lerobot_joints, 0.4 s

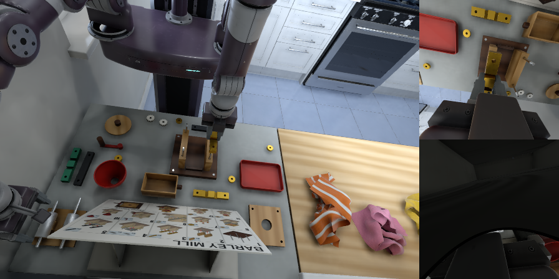R joints 11 67 19 51 -1 43 79, 571 -290 78, 0 -1 -100, -100 0 0, 86. L joints -7 20 31 130 14 -2 -7, 290 161 163, 0 1 -100, 0 -100 -1, 22. Torso joints 773. Base. Camera 684 82 716, -56 10 -83, -5 99 15
{"right_j1.pos": 11.1, "right_j2.pos": 66.9, "right_j3.pos": 19.1, "right_j4.pos": 50.5, "right_j5.pos": -0.6, "right_j6.pos": 43.1, "right_j7.pos": 79.3, "right_grip.pos": 91, "left_j1.pos": -7.3, "left_j2.pos": 20.1, "left_j3.pos": 30.9, "left_j4.pos": 130.2, "left_j5.pos": 14.1, "left_j6.pos": -1.5, "left_j7.pos": -7.0, "left_grip.pos": 23, "t1.pos": 773.2, "forward.pos": 0.0, "left.pos": 0.0, "turn_left.pos": 0.0}

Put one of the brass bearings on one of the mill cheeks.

{"right_j1.pos": 11.1, "right_j2.pos": 67.0, "right_j3.pos": 19.1, "right_j4.pos": 50.5, "right_j5.pos": -0.6, "right_j6.pos": 43.1, "right_j7.pos": 79.3, "right_grip.pos": 91, "left_j1.pos": -6.5, "left_j2.pos": 10.8, "left_j3.pos": 52.7, "left_j4.pos": 115.0, "left_j5.pos": 12.6, "left_j6.pos": 1.4, "left_j7.pos": -6.3, "left_grip.pos": 0, "t1.pos": 773.3, "forward.pos": 0.1, "left.pos": 0.0, "turn_left.pos": 0.0}
